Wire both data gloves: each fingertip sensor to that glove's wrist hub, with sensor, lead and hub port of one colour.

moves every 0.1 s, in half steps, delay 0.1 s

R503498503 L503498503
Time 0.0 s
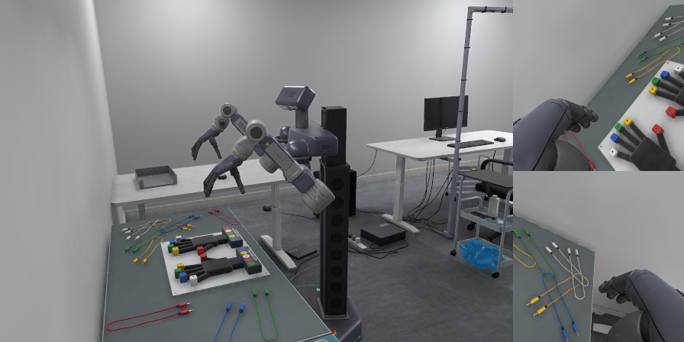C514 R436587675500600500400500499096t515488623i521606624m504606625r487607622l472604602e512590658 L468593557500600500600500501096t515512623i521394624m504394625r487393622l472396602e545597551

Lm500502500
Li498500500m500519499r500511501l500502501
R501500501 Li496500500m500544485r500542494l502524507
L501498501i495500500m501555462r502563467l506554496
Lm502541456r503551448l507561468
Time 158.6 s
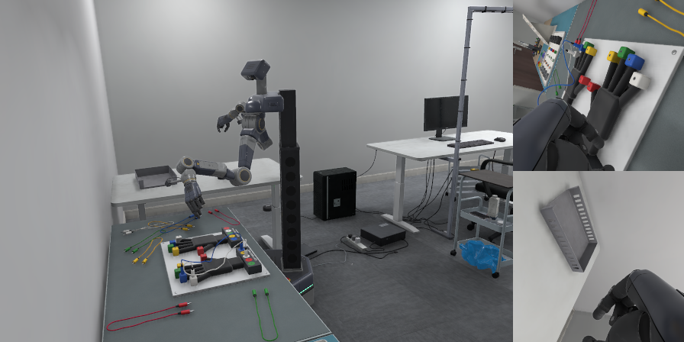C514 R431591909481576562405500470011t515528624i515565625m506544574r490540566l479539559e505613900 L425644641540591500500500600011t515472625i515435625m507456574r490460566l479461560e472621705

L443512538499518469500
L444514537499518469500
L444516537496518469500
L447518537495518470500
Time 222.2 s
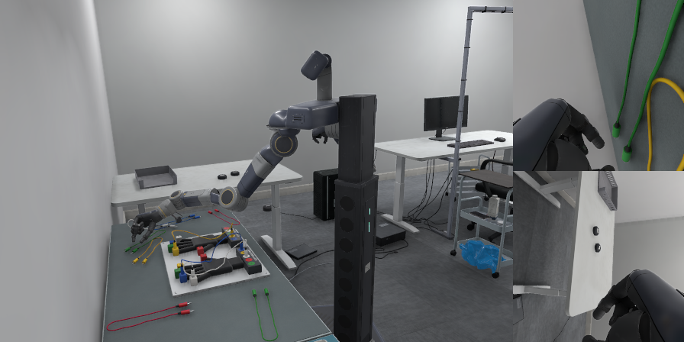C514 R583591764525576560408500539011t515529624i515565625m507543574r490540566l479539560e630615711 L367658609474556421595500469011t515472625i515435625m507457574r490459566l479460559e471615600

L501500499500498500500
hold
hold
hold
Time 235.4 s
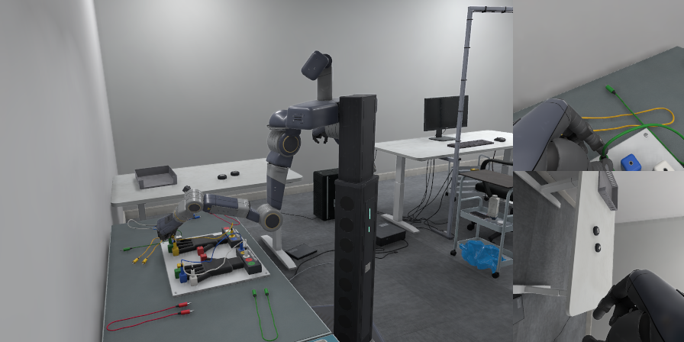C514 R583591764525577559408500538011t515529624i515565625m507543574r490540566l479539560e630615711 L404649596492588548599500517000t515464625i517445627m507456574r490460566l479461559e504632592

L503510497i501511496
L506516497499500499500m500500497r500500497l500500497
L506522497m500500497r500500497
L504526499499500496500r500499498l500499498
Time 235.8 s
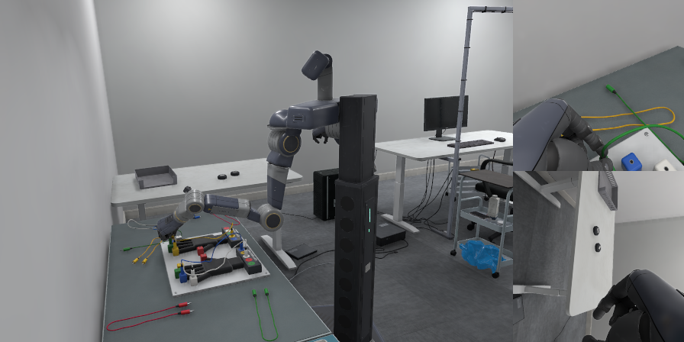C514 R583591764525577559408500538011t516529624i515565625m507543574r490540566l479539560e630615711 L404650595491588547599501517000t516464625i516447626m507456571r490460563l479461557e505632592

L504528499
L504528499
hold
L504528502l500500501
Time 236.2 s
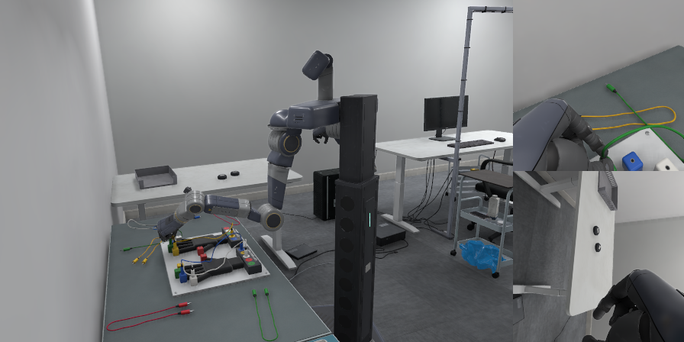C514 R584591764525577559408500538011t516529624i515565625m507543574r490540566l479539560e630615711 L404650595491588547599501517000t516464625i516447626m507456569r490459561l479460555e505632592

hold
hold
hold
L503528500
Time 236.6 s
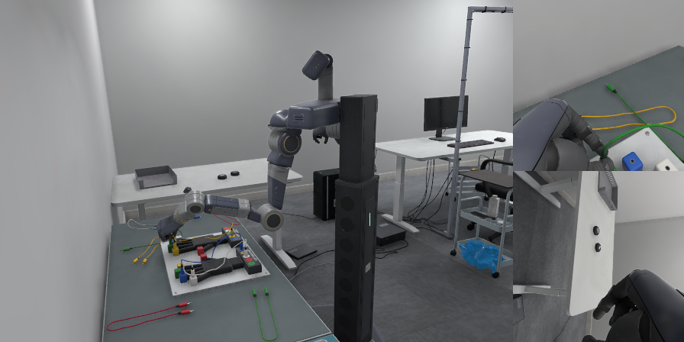C514 R584591764525577559408500538011t515529624i515565625m507543574r490540566l479539560e630615711 L404650595491588547599501517000t516464625i516447626m507456569r490459561l478460556e505632592

hold
hold
L503522500
hold
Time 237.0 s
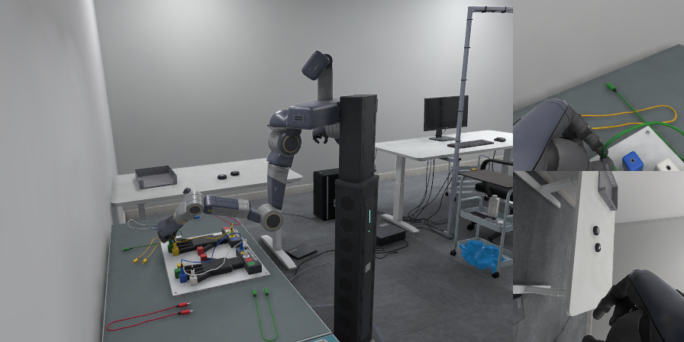C514 R583591764525577559408500538011t516529624i515565625m507543574r490540566l479539560e630615711 L404651595491588547599500517000t516464625i516447626m507456569r490459561l478460556e505632592

hold
hold
L506514500
L506506500500500497500
L504502502500500500500
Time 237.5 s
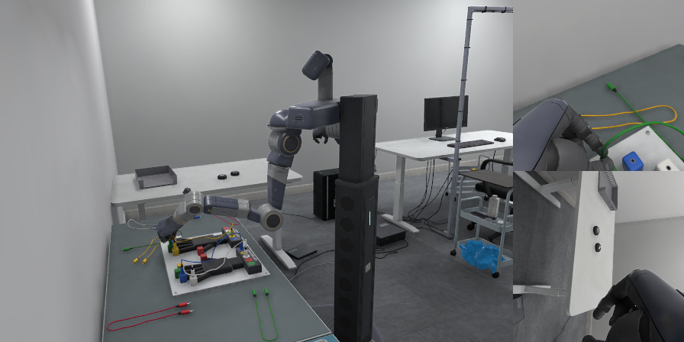C514 R583591764525577559408500538011t515529624i515565625m507543574r490540566l479539560e630615711 L404651595492588547599500517000t516464625i516446626m507456569r490459561l478460556e505632592

L506498500
L504496499
Lt500489497i502512496l501500499
Lt501488496i503514495m500500499
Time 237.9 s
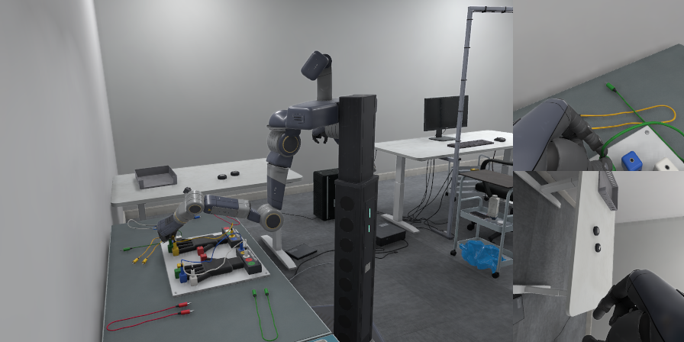C514 R583591764525577559408500538011t515529624i515565625m507543574r490540566l479539560e630615711 L404651595492588547599500517000t515463624i516446626m507456569r490459561l478460556e505632593

Lt501487496i503515495r500500499
Lm500500499l500500499
Lt500492497i500509496m500500501r499500500l500500501
Lt500502499i498497499m500500504r500500502l500501502
Lt500509500i498489500m500500506r500502503l500501504
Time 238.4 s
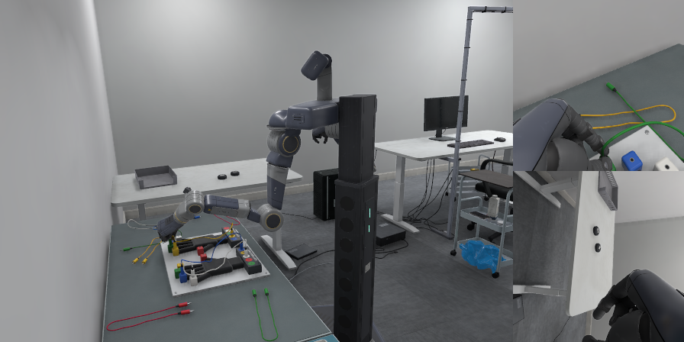C514 R583591764525577559408500538011t515529624i515565625m507543574r490540566l479539560e630615711 L404651595492588547599500517000t515462625i518446626m507456568r490459561l479460555e505632593

Lt500509500i499489499r500502503l500501503
Lt500508500i499491499r500500502
Lt500503500r500500502l500500501
Li500499500r500499501
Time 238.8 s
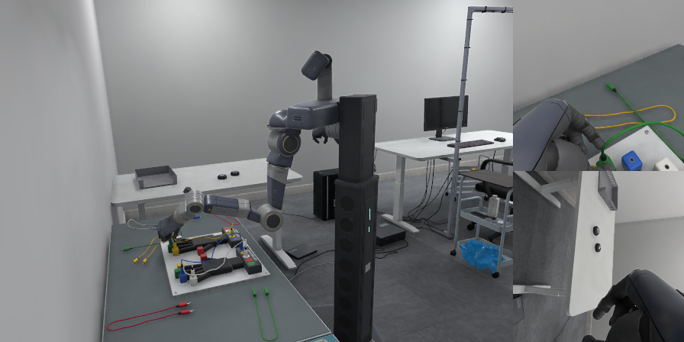C514 R583591764525577559408500538011t515529624i515565625m507543574r490540566l479539560e630615711 L405650595492588547599500517010t515471624i516435625m507456574r490461564l478461559e505632593

Lr500499502
L503490495r500499501
L503480489
L505466482i499500500
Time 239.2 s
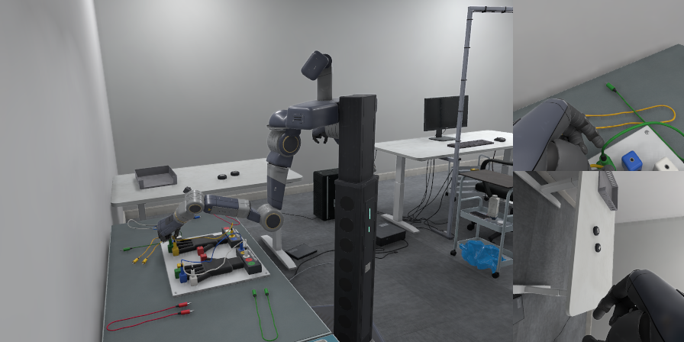C514 R583591764525577559408500538011t516529624i515565625m507543574r490540566l479539560e630615711 L405650595492588547599500517012t515472624i516434625m507456574r490460566l478461559e505632592

L507458478500502500500
L508456479494506500500
L509460486490510498500
L507476493
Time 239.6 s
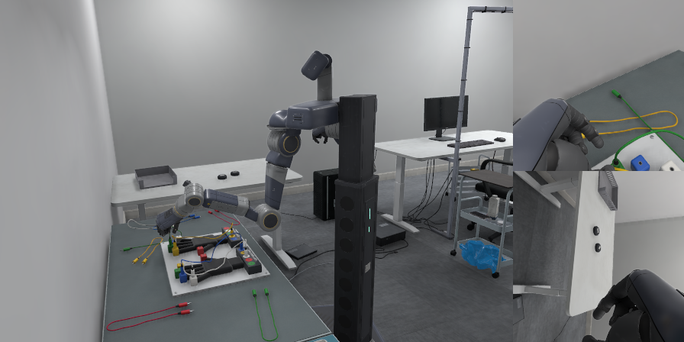C514 R583591764525577559408500538011t516529624i515565625m507543574r490540566l479539560e630615711 L406641591493589546599500515012t515472624i515434625m507456574r490460566l478461559e502631590

L503492497
hold
hold
hold
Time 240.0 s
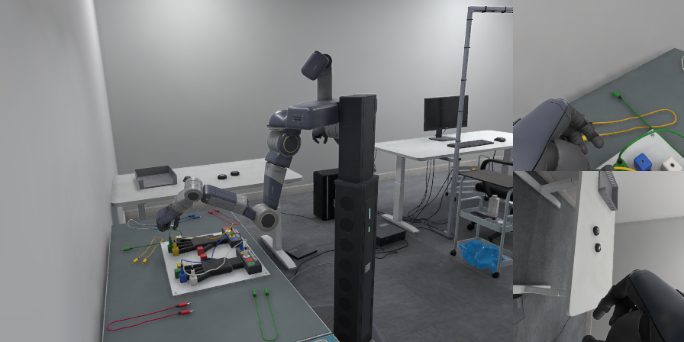C514 R583591764525577559408500538011t515529624i515565625m507543574r490540566l479539560e630615711 L407638590495590543599500512012t515472624i515434625m507456574r490460566l478461559e500631589

B500499503
B501497508
B501495515
B501493521
B502491527
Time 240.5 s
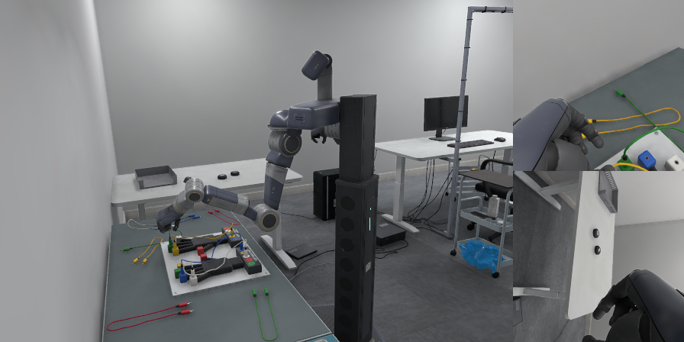C514 R580591765523576560407500536011t516529624i515565625m507543574r490540566l479539560e629615714 L408638587494590543599500514012t515472624i515434625m507456574r490460566l478461559e501631589

B503489533
B503487539
B503485544
B503484549
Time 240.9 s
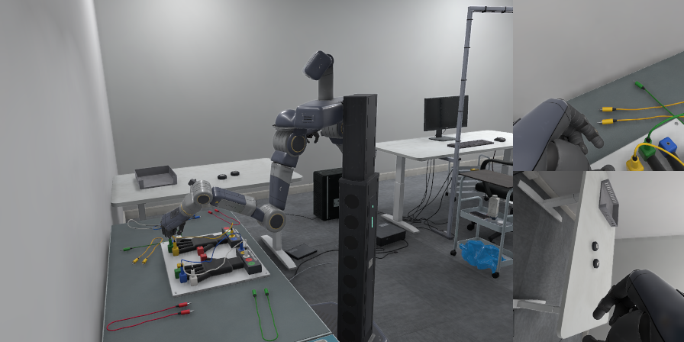C514 R569591770517577562404500527011t515529624i515565625m507543574r490540566l479539560e622615723 L415638576489590542597500524012t515472624i515434625m507456574r490460566l478461559e508631586

B504482554
B505481559
B505479563
B505478567
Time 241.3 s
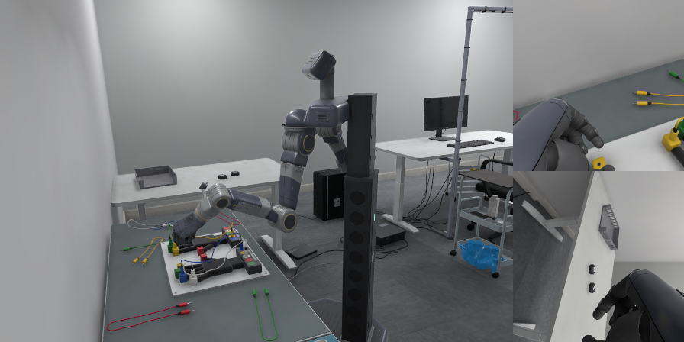C514 R549591775507577564401500510011t515529624i515565625m507543574r490540566l479539560e609615738 L429638558482590540592500540012t515472624i515434625m507456574r490460566l478461559e519631584

B506477571
B507476574
B507475576
B506474578
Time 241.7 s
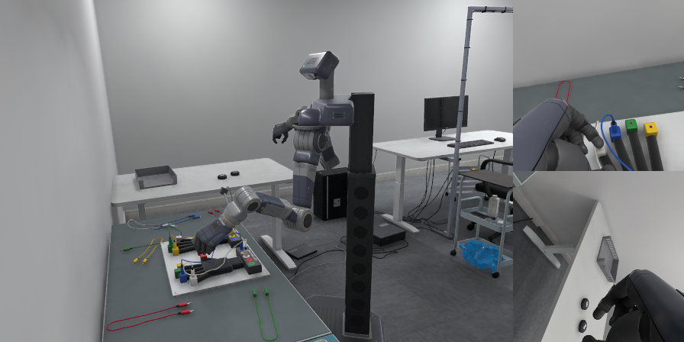C514 R525591776495577564400500492011t515529624i515565625m507543574r490540566l479539560e589615753 L449638541475590536583500556012t515472624i515434625m507456574r490460566l478461559e534631583

B506473580
B507473582
B508473583
B508473584
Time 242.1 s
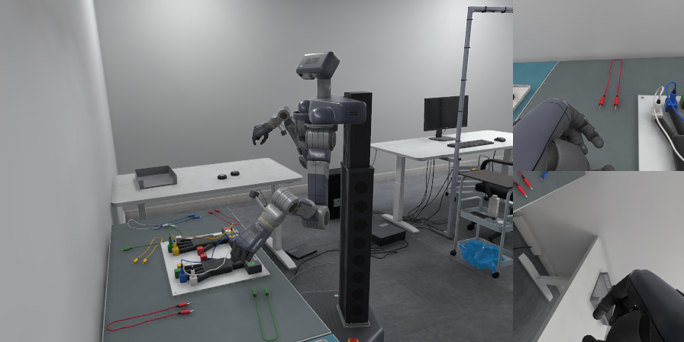C514 R492591771477577560406500465011t515529624i515565625m507543574r490540566l479539560e562615765 L483638523466590528564500577012t515472624i515434625m507456574r490460566l478461559e551631586

B507473584
B507473583
B507473582
B507474580
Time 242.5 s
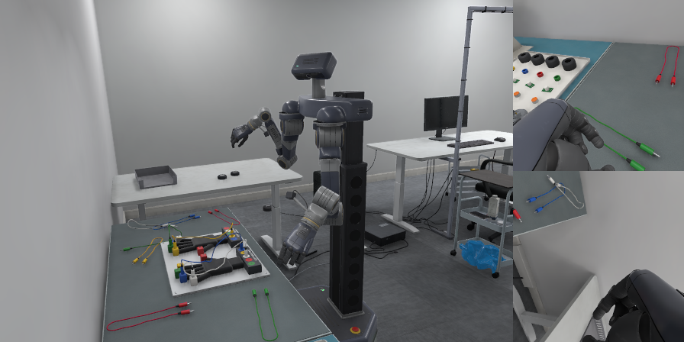C514 R462591757463577552419500442011t515529624i515565625m507543574r490540566l479539560e532615769 L517638515460590518542500591012t515472624i515434625m507456574r490460566l478461559e567631594

B506474578
B506475576
B506476574
B506477571
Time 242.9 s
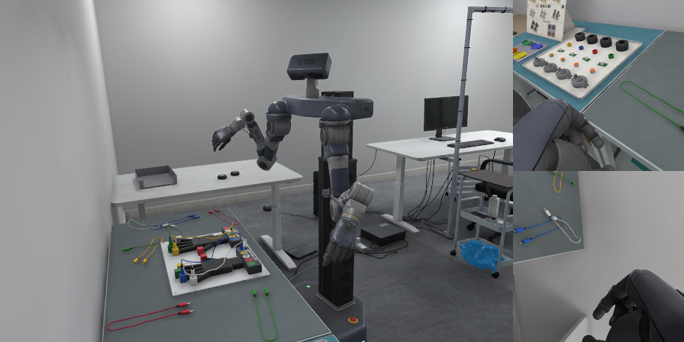C514 R439591738451577542435500424011t515529624i515565625m507543574r490540566l479539560e503615767 L551638517457590508519500598012t515472624i515434625m507456574r490460566l478461559e580631605

B506478567
B505479563
B505480559
B504482555
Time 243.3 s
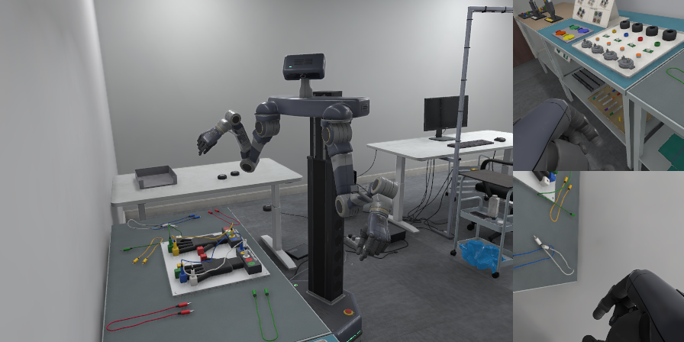C514 R423591717443577531453500412011t516529624i515565625m507543574r490540566l479539560e480615759 L578638524456590499498500600012t515472624i515434625m507456574r490460566l478461559e589631617

B504484550
B503485544
B503487539
B502489533
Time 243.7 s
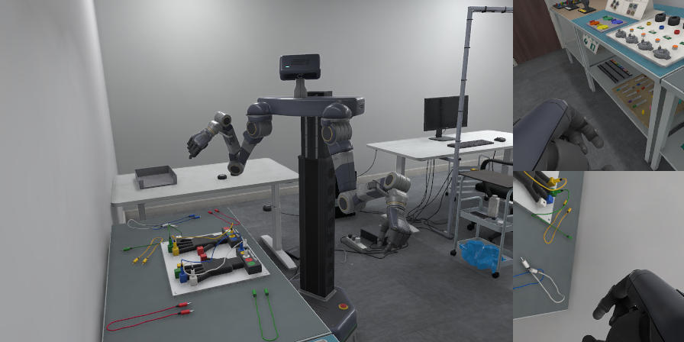C514 R414591699439577521467500406011t516529624i515565625m507543574r490540566l479539560e464615750 L598638534457590492482500598012t515472624i515434625m507456574r490460566l478461559e593631627

B502491527
B502493521
B501495516
B500497510
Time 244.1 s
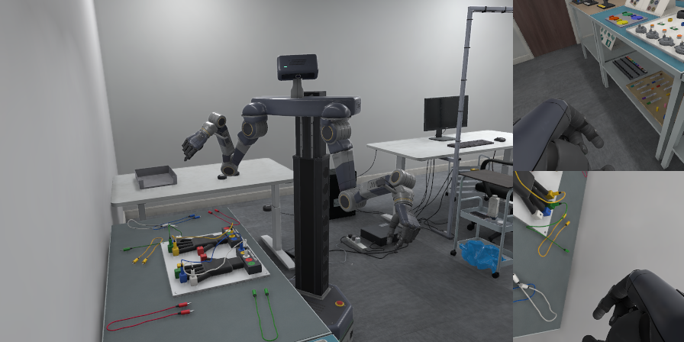C514 R410591689438577516476500403011t515529624i515565625m507543574r490540566l479539560e455615744 L608638540458590488473500596012t515472624i515434625m507456574r490460566l478461559e595631632

hold
hold
hold
hold
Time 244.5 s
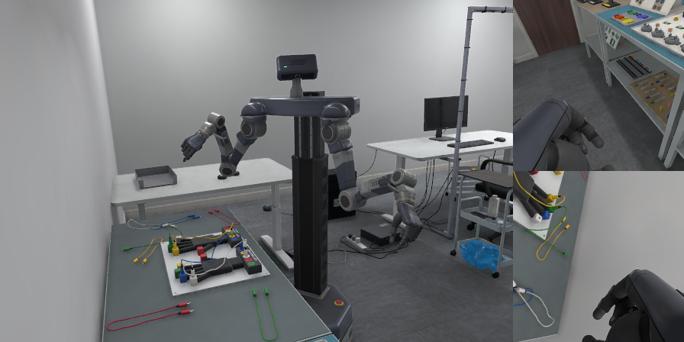C514 R410591687437577515477500403011t515529624i515565625m507543574r490540566l479539560e454615742 L610638542458590488472500596012t515472624i515434625m507456574r490460566l478461559e596631634

hold
hold
R500502500
R492512485500494503500 L500492506500506494500
R480526469501490504500 L497482508503512489500
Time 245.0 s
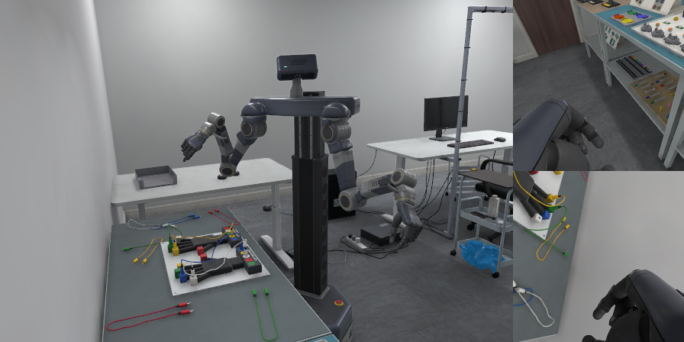C514 R410591687437577515477500403011t515529624i515565625m507543574r490540566l479539560e454615742 L610638541458590488472500596012t515472624i515434625m507456574r490460566l478461559e596631634

R470538452501486507500e525540453 L494474514504516483500
R464548438501480507500e531544445 L491468516504520480500
R460554431501480507500e531532459 L490466519504524478500
R456554430500480508500e524522470 L490464522504526475500
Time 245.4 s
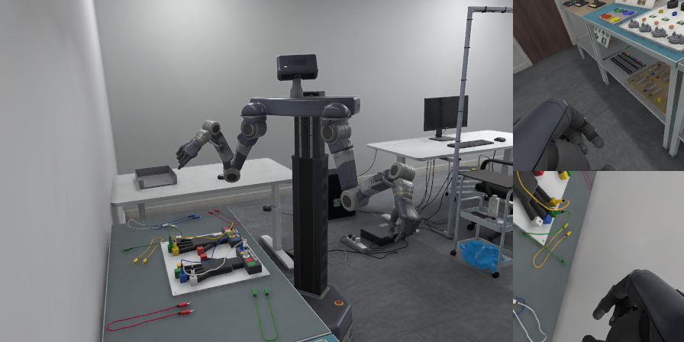C514 R403599676433574508488500401011t515529624i515565625m507543574r490540566l479539560e459622734 L609633544468595494483500599012t515472624i515434625m507456574r490460566l478461559e598629631

R454556428498478510500e516516475 L490462522501526475500
R455556425498478510500e505510482 L489462523500526476500
R453554427498480510500 L489462526499526474500
R453556427498480510500 L489462526499526474500
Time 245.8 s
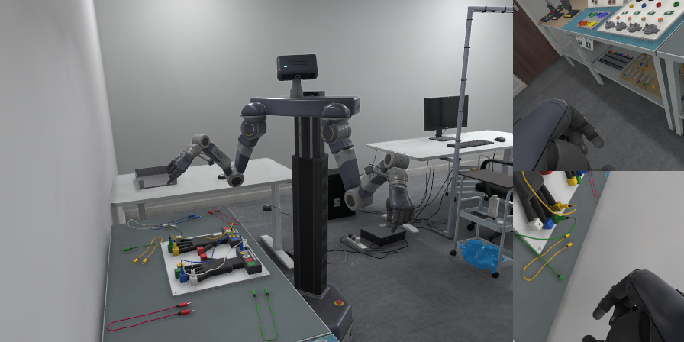C514 R393611659428570498504500400011t515529624i515565625m507543574r490540566l479539560e462626728 L607626549486599500503500600012t515472624i515434625m507456574r490460566l478461559e601628628

R453556427498480510500 L489462526497524476500
R453556427497480508500 L489462526496524474500
R453556427497480508500 L489464526494526476500
R453556429497480508500 L489464526494526476500
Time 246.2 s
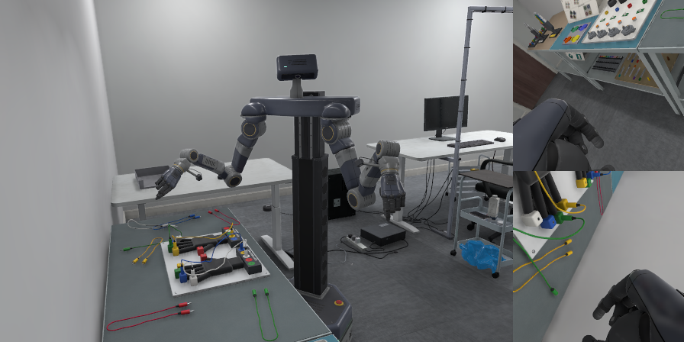C514 R382624642425565486519500402010t515529624i515565625m507543574r490540566l479539560e458625725 L606617554507600498522500597012t515472624i515434625m507456574r490460566l478461559e603626626

R454558431497480508500 L490462528493526477500
R453560432497480508500 L490462528490526477500
R453564432495482507500 L490464528490524477500
R454566437495482507500 L490464528488524478500
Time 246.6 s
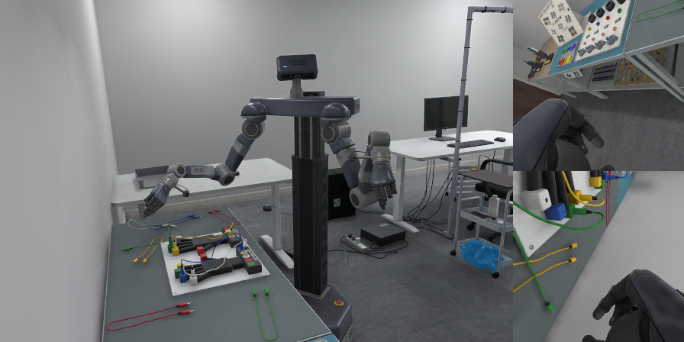C514 R372638626425561474533501406010t515529624i515565625m507543574r490540566l479539560e448620720 L604609560524596489542500591012t515472624i515434625m507456574r490460566l478461559e605625625

R458564447495484507500 L491464529487526479500
R463562458495488507500 L493464531487526479500
R472552472496492504500 L493464528487526479500
R481538485 L493464528485524481500e525490504
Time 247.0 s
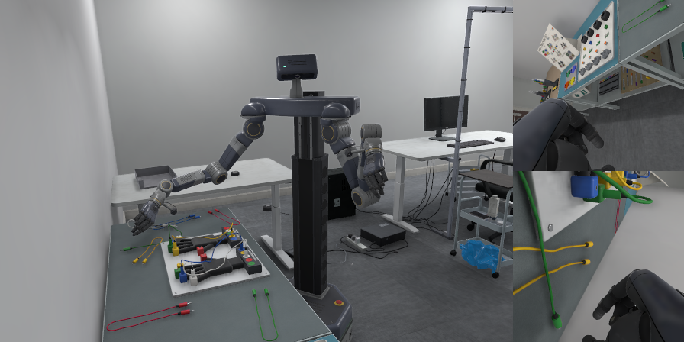C514 R363653613426557464544501410010t515529624i515565625m507543574r490540566l479539560e441615708 L602601565536589473558500581012t515472624i515434625m507456574r490460566l478461559e608624625

R492518494 L496466525485522484500e535488512
L496470522487522485500e535488515
R500496503 L498476518488518489500e526492511
L498482513491512492500e518494508
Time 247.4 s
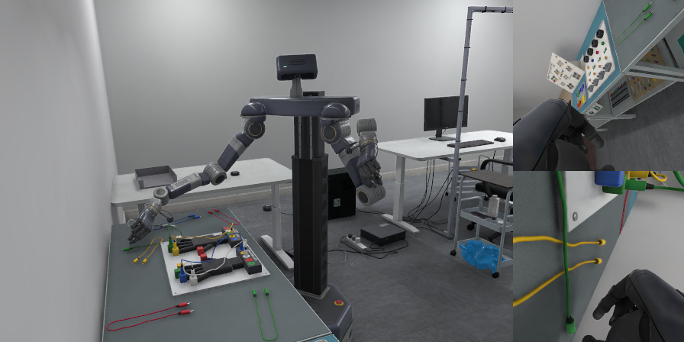C514 R360659610426556462546500411010t515529624i515565625m507543574r490540566l479539560e440614703 L600594569542581459571500571012t515472624i515434625m507456574r490460566l478461559e614622627

Le510496505
L501498501
hold
hold
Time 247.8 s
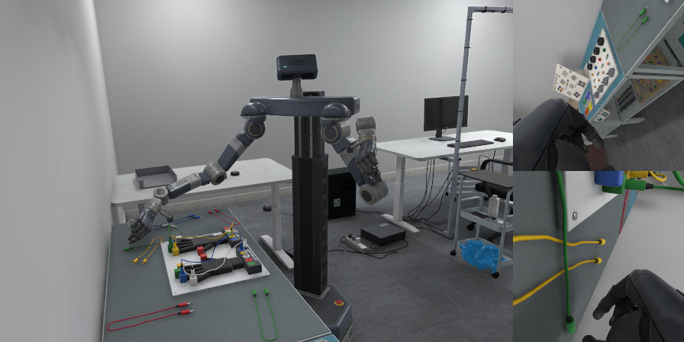C514 R360659610426556462545500411010t515529624i515565625m507543574r490540566l479539560e440614703 L600591571542576451576500565012t515472624i515434625m507456574r490460566l478461559e617621629

hold
hold
L503500503
R501498499
L503498503
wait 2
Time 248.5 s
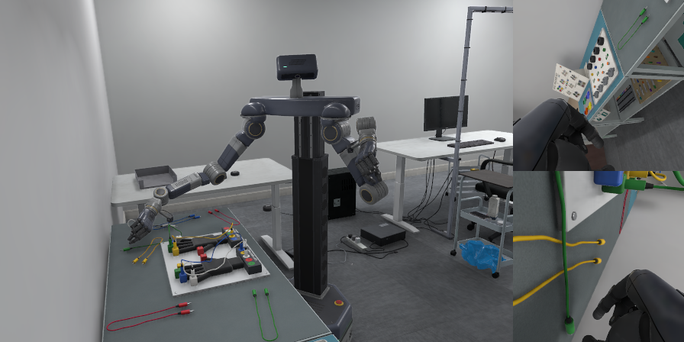C514 R360658610426556462545500411010t515529624i515565625m507543574r490540566l479539560e440614702 L600591571542577451576500565012t515472624i515434625m507456574r490460566l478461559e617621629

R496508498t500499500
R489520494497502500500t500505499i501495499l500500499
R489526494496504498500t500502500i500498500l500499500
R490528495t500507498i501493498r500500499l500500499
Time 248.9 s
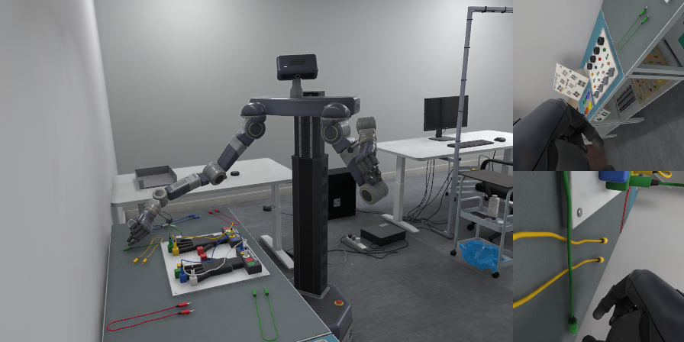C514 R359661609426556462545499411010t515529624i515564625m507543574r490540566l479540559e440614700 L600591571542577451576500565012t515472624i515434625m507456574r490460566l478461559e617621629

R496524498t499499501i499501501r500501500l500500501
R500518500t500505499i500495499m500500499r500500499l500500499
R501512501t499496501i499503501m500500501r500500501l500500501
R501508501t500497501
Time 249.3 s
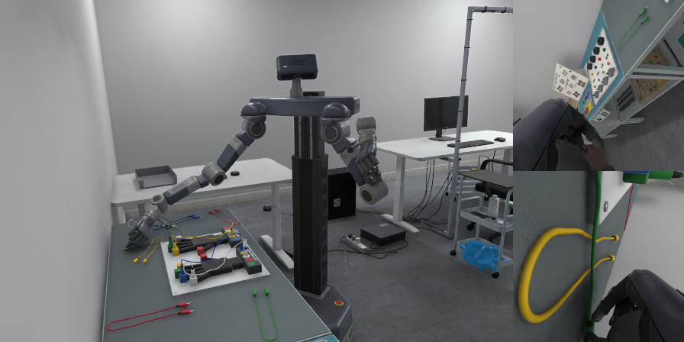C514 R357666609426556462544498410005t515533624i515561625m507543574r490540566l479539559e440613695 L600591571542577451576500565012t515472624i515434625m507456574r490460566l478461559e617621629

R503506503
Rt501497501i499503501 L501500501
Ri500503501
Rt502497501i500504501
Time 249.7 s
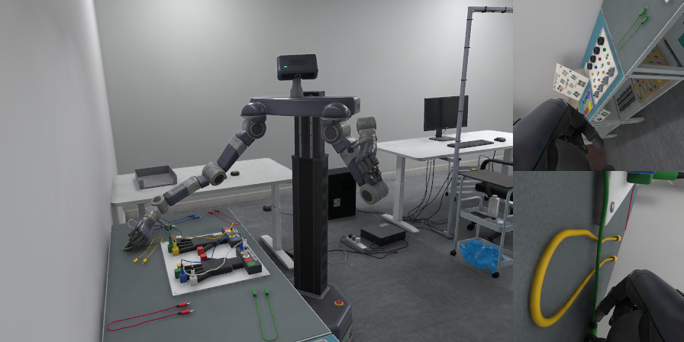C514 R357667608426555462544497410006t514531624i515561625m507543575r490540566l479539560e440613694 L601591571542577451576500565012t515472624i515434625m507456574r490460566l478461559e617621629

hold
R501506501t501505500i500497500
R503510503
R503512503t502507499i501496500
Rt502506500i501495500
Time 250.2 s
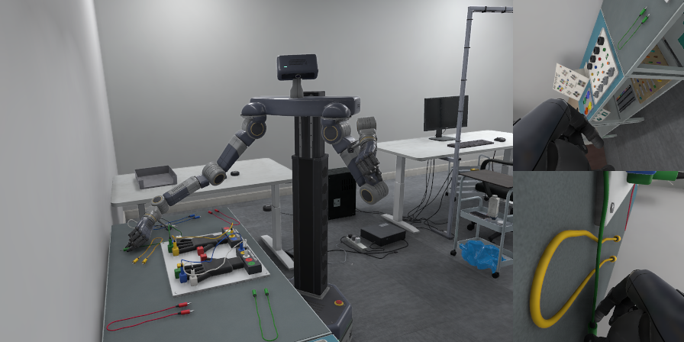C514 R357667608426555462544497410004t514533625i515561626m507543575r490540566l479539560e440613693 L601591571542577451576500565012t515472624i515434625m507456574r490460566l478461559e617621629

Rt501505500i501495500
Rt501502499i500497499
Rt502508497i502492497m500500498r500500498l500500498
Rt502513495i502486495m500500497r500500497
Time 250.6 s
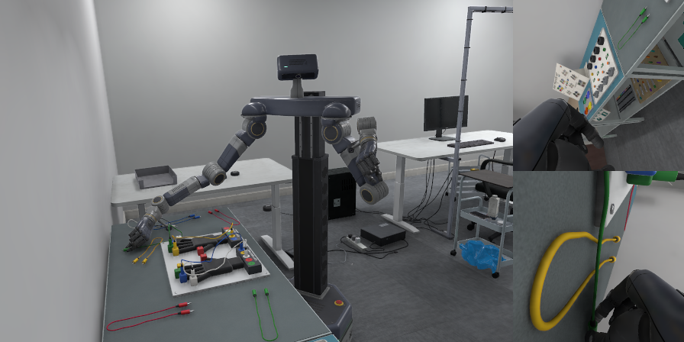C514 R357667608426555462544497410001t514536625i515560626m507543575r490540566l479539560e440613693 L601591571542577451576500565012t515472624i515434625m507456574r490460566l478461559e617621629

Rt503515495i503484494m500500497l501500497
Ri503483494m500500497r500500497
Rt502514495m500500497r500500497l501501497
R503508506m500500497r500500497
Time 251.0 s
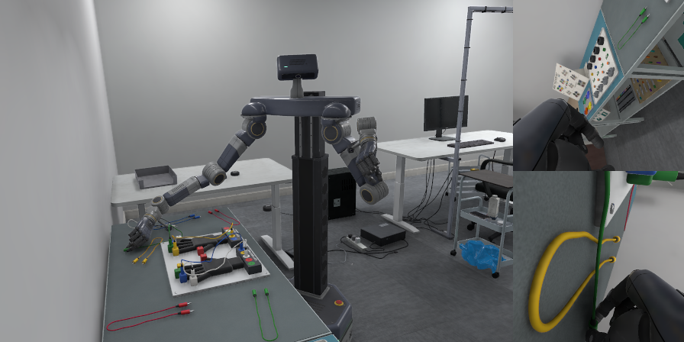C514 R357667608426555462544497410000t514537624i516559626m507543571r490540563l479539557e440613693 L601591571542577451576500565012t515472624i515434625m507456574r490460566l478461559e617621629

R507494507m500500497r500500497l500500498
R517478507503504495500m500500497r500500497l500500498e501510540
R531456505505506490500t502512496i503485495m500500497l500500498
R549448504508508485500t501506498i501492497m500500497r500501497l500501498
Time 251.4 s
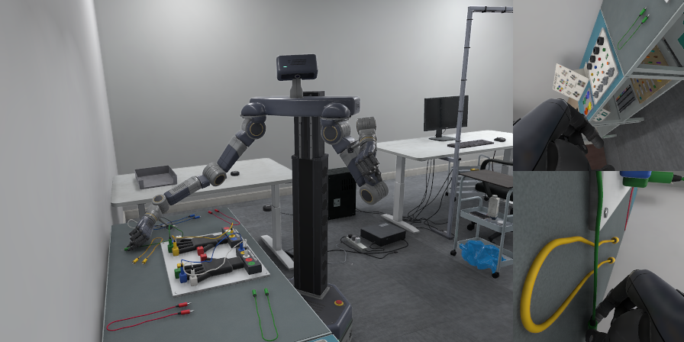C514 R359665609426557463543497410000t514537624i516558626m507544568r490540559l479540554e440614698 L600591571542577452576500565012t515472624i515434625m507456574r490460566l478461559e617621629

R559454503510510478500i501493497m500500497r499501498e499500544
R562462503509514474500m500501498r499501499l500501499e504504526
R565466504512516471500t502509497i501492497r499502500e505504517
R569468505512516468500t502507498i501493498
